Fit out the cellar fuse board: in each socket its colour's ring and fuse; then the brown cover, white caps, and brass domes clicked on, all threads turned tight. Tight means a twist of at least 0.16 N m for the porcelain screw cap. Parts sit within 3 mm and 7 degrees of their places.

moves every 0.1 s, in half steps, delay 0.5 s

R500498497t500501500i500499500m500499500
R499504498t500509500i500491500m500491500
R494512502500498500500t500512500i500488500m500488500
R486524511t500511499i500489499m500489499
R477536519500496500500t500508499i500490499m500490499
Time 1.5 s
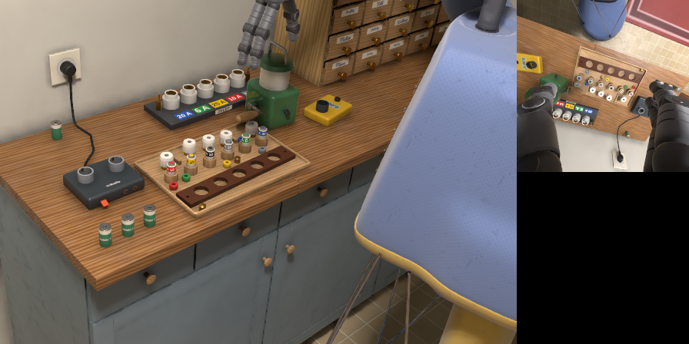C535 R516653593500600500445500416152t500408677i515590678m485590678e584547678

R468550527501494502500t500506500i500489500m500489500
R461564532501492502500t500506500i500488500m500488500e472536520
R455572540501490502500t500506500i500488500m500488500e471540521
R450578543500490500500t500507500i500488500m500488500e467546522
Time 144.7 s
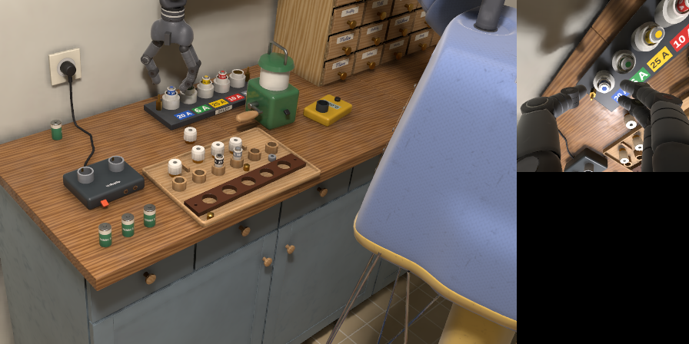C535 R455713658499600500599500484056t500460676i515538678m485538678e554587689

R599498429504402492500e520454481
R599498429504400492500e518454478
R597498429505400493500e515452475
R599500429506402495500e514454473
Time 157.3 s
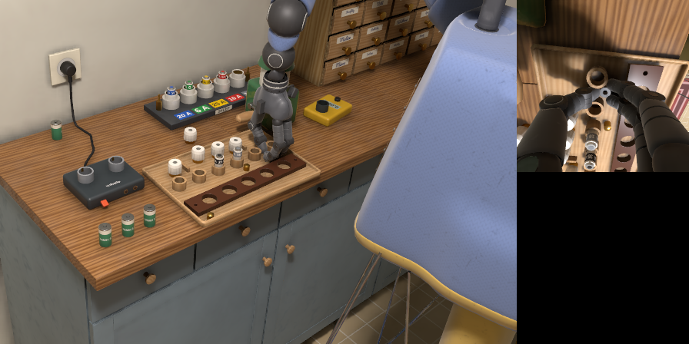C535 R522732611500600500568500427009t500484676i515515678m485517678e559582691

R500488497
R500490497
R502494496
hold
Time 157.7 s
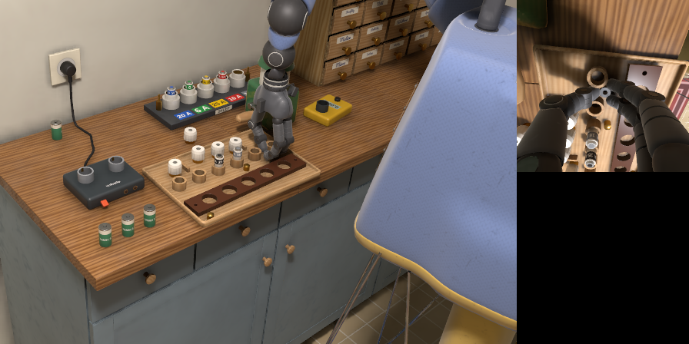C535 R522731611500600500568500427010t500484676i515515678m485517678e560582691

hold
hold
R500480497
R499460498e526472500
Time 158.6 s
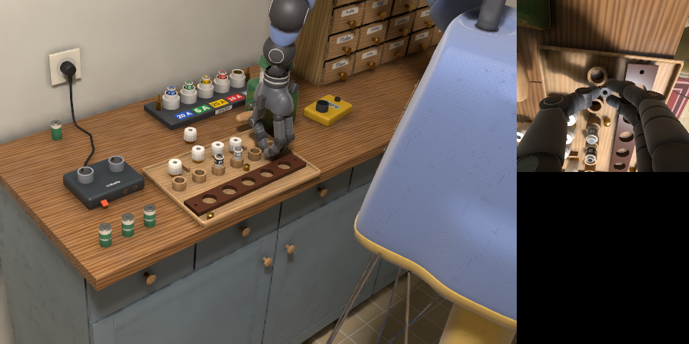C535 R522728611500600500568500427010t500484676i515515678m485517678e561579691

R422468595e531502519
R426474602e525506518
R433476607e522506518
R442484615e518510519
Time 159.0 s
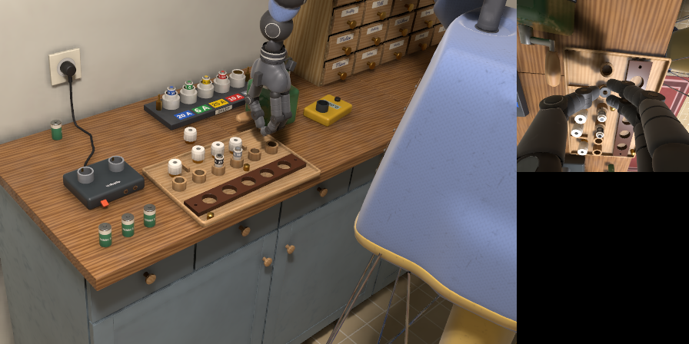C535 R515712618500600500568500427010t500484676i515515678m485517678e574569692

R454492621e522534536
R471496625e531548550
R487500629e540560558
R506504630e550558558
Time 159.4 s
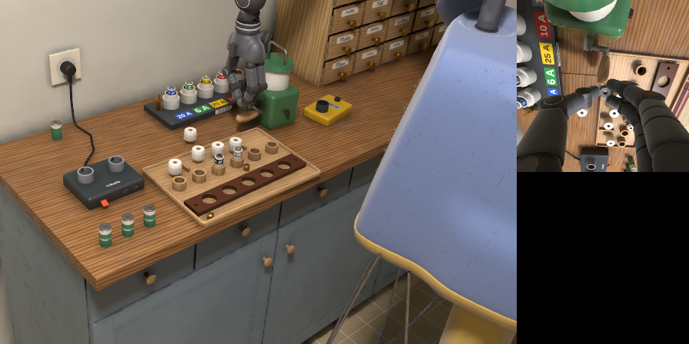C535 R501707635501600499568499427010t500484676i515515678m485517678e578569695

R522512624e553546549
R536518613e556532540
R541526601e554526534
R535530575
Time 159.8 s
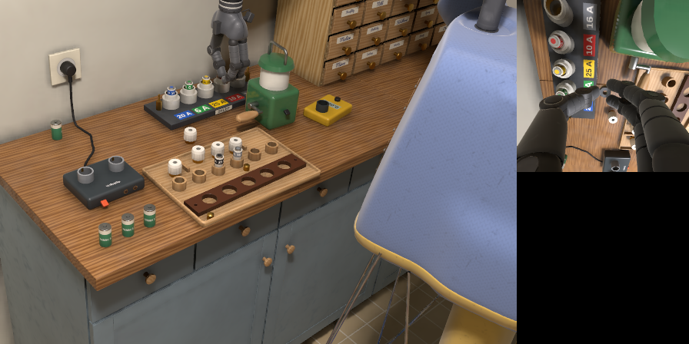C535 R490705664501600499568499427010t500484676i515515678m485517678e586577704

R524530548e527538527
R512526521e512544524
R505520506e505540519
R500510497t500502499
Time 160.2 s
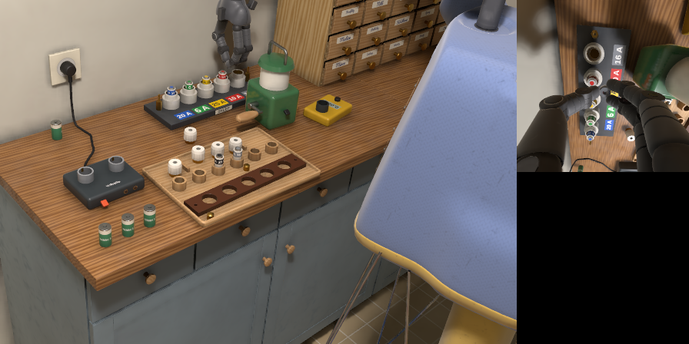C535 R494707687500600499568499427010t500484676i515515678m485517678e595583712

hold
hold
hold
hold
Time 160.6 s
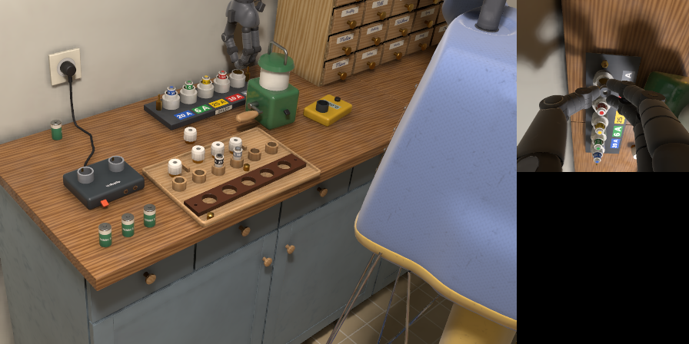C535 R500714700500600500568500427010t500484676i515515678m485517678e601591718

R502504499
R500512500
R500512500
R500506497
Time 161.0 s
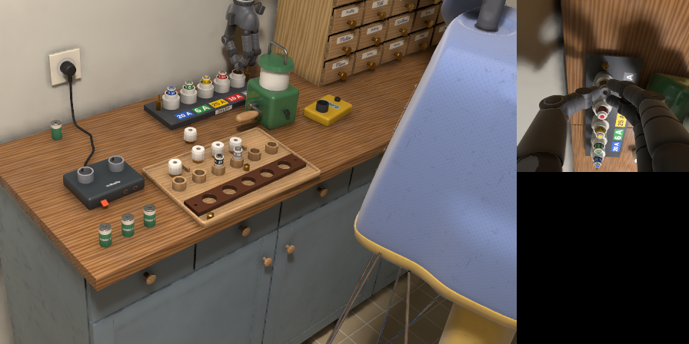C535 R499715700500600500568500427009t500484676i515515678m485517678e601592718

hold
R502498496
hold
hold
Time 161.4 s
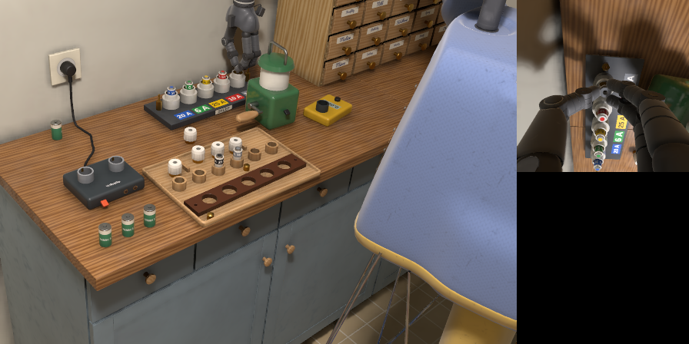C535 R499718700501600500568500427009t500484676i515515678m485517678e601593718

Rt500501500
R500496497i500499500m500499500
Rt500499500i500501500m500501500
Rt500498500i500502500m500502500
Rt500496500i500504500m500504500
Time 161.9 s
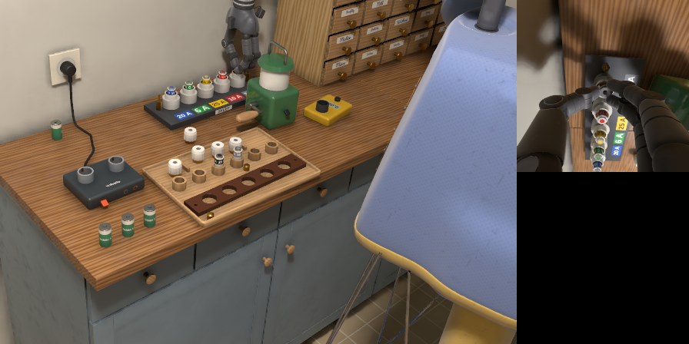C535 R500718700500600500568500427009t500484676i515515678m485517678e601594718

Rt500494500i500506500m500506500
Rt500493500i500507500m500506500
Rt500494500m500504500
hold
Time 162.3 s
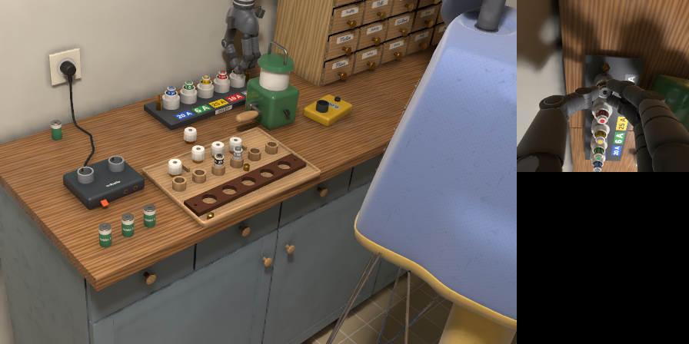C535 R500718700500600500568500427010t500484676i515515678m485517678e601594718

Ri500502500
R500494497
R500482497
R499468496
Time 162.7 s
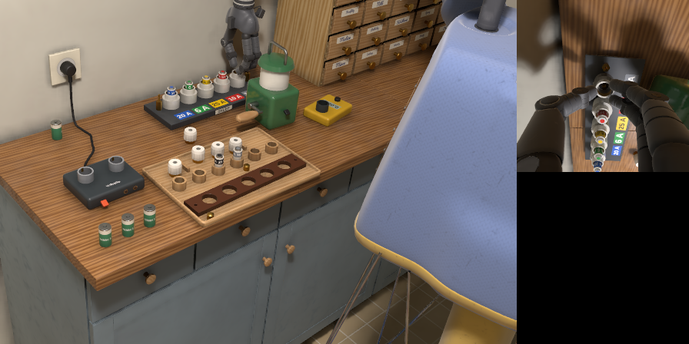C535 R500718700500600500568500427022t500478676i515521678m485523678e601594718

R494458489
R489456480
R479458458500502500500
R468464436500504500500e466480481
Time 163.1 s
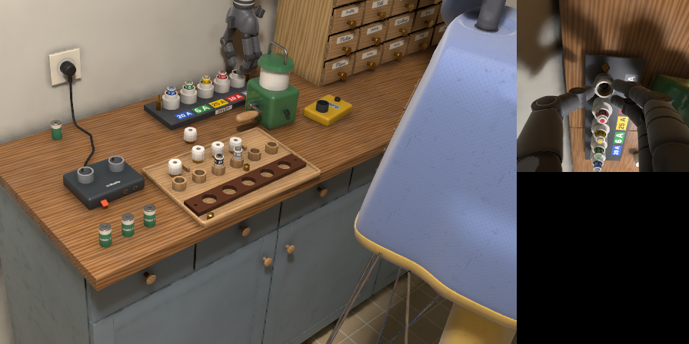C535 R500718700500600500568500427028t500474676i515524678m485524678e601594718

R463470411500506500500e451480475
R465474394500506500500e446482472
R473486382500504500500e446492475
R484496379500504500500e447498476
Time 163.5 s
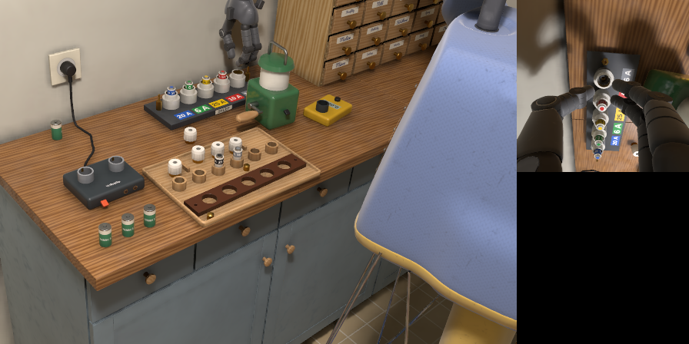C535 R497709696500600500568500427028t500474676i515525678m485525678e600589716

R498502378e451500478
R506504378e457500479
R515508379e457502479
R521512377497496500500e455504477
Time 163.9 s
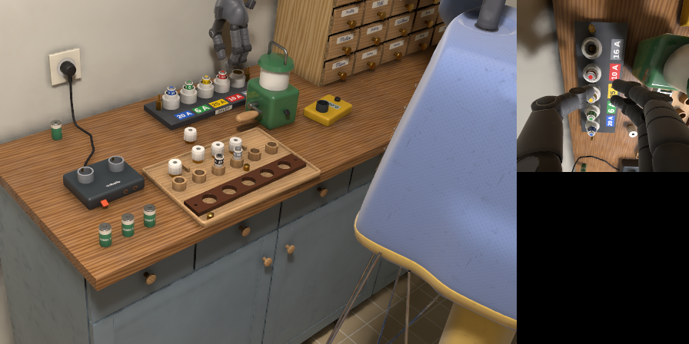C535 R490704679500600500565500424028t500474676i515525678m485525678e592585712

R526516380
R527518382499496498500
R527520382499496498500
R529522383500496500500e441508466
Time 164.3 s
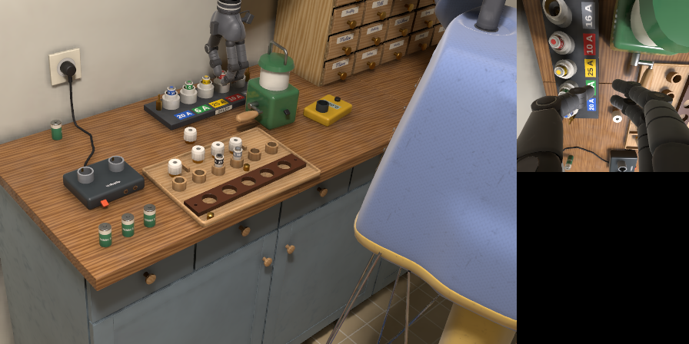C535 R491706651500600501564501423028t500474676i515525678m485525678e579583704

R528526386498496501500e441508463
R526526396499496498500
R521524415
R515522436497498500500
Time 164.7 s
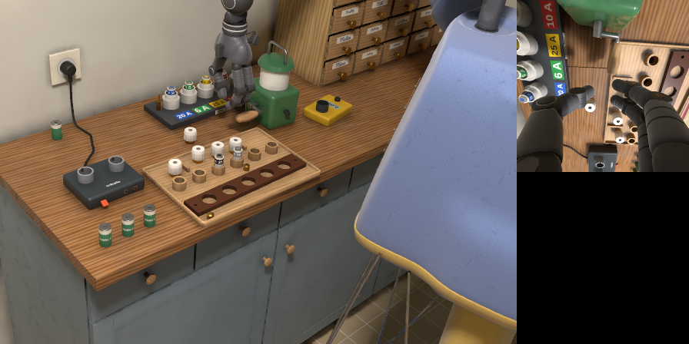C535 R495709629500600501566501425028t500474676i515525678m485525678e571584700

R511518460
R506512479
R502504490
hold
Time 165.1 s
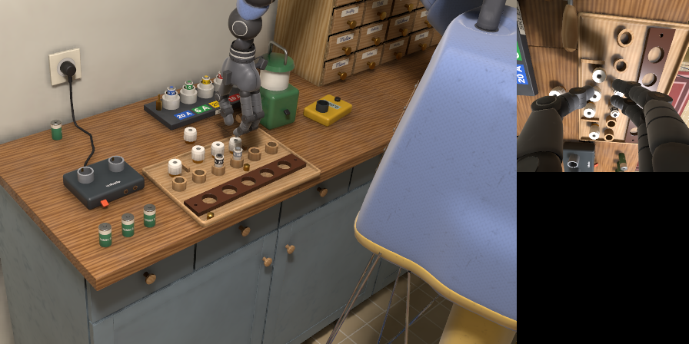C535 R501714607500600501568501427028t500474676i515525678m485525678e557585691

hold
hold
hold
R500504497
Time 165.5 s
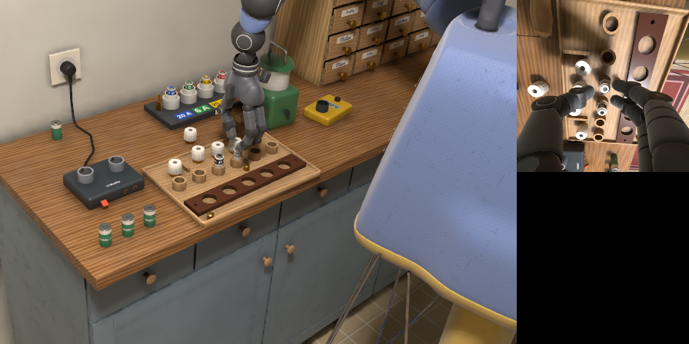C535 R503718600500600500568500427028t500474676i515525678m485525678e550588687

R499512496
R499520496
R500524497
R500522497e493510498
R500516497e495506497
R502508496e496508498
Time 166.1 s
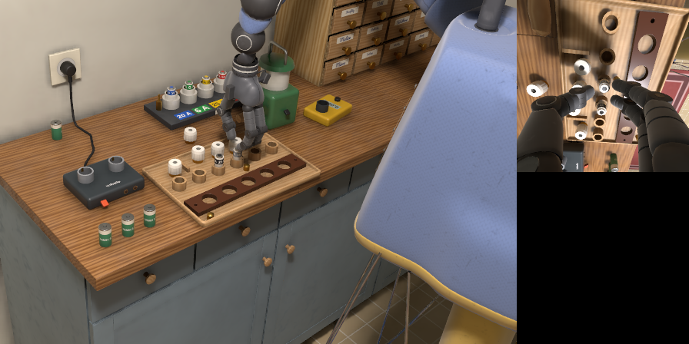C535 R503719599500600499568500427028t500474676i515525678m485525678e550588687

Re500508503
R502500499
hold
hold
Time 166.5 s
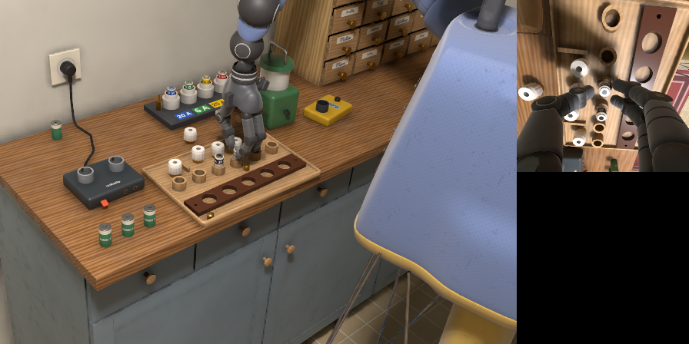C535 R502724599500600500568500427028t500474676i515525678m485525678e548591686

hold
Rt500504500i500495500m500495500
hold
Rt500504500m500495500
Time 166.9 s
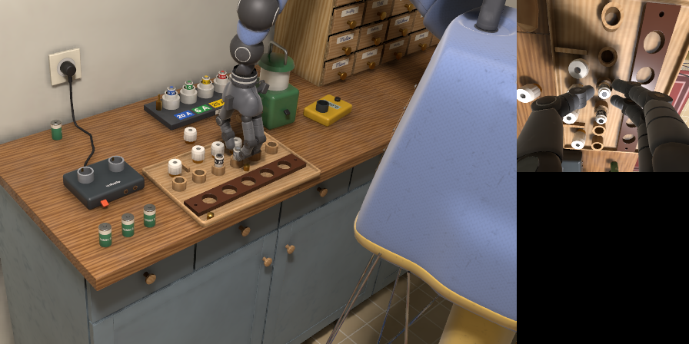C535 R503725599500600500568500427028t500474676i515525678m485525678e548592686

Rt500504500i500495500m500495500
Rt500504500i500495500m500495500
Rt500504500i500495500m500495500
Rt500504500i500495500m500495500
Rt500501500i500499500m500499500
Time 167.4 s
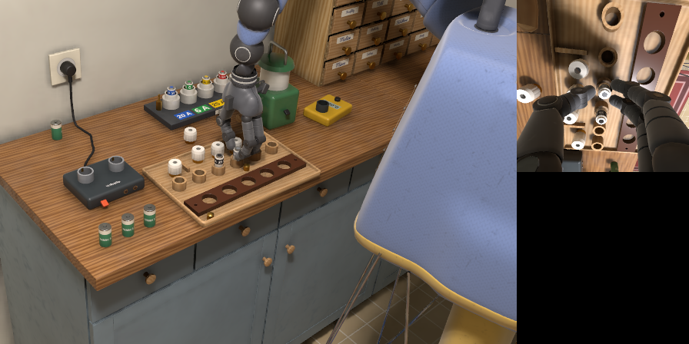C535 R503725599500600499568500427021t500478676i515521678m485521678e548592686

Rt500503499i500498499m500497499
Rm500497498
R500490497t500505498i500496498m500495498
R500474497i500496499
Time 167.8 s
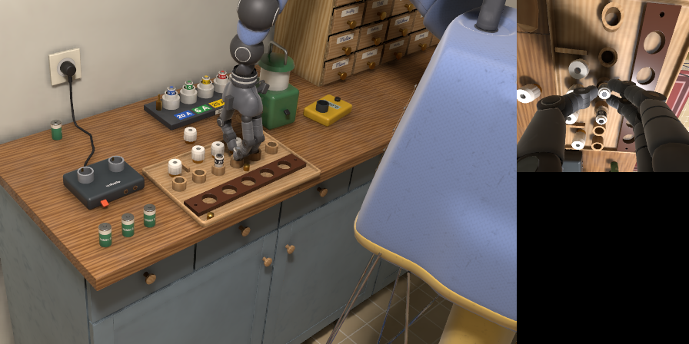C535 R503725599500600499568500427013t500481677i515516678m485516679e548592686

R500450497i500497499
R502422496
R500412503
R494418515
R485440538e545468517
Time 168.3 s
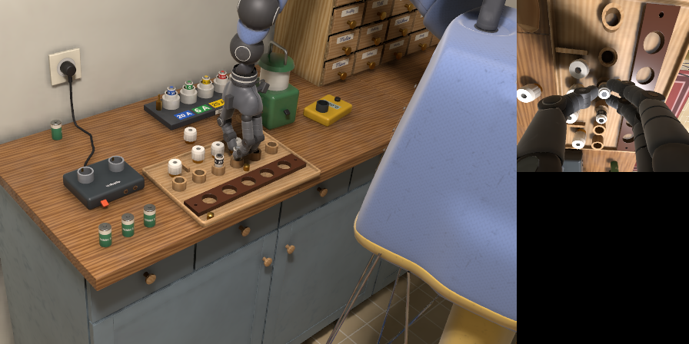C535 R503724599500600499568500427012t500482677i515515678m485516678e548591686

R475462567e547482526
R470476592e553494537
R468478609
R469480616
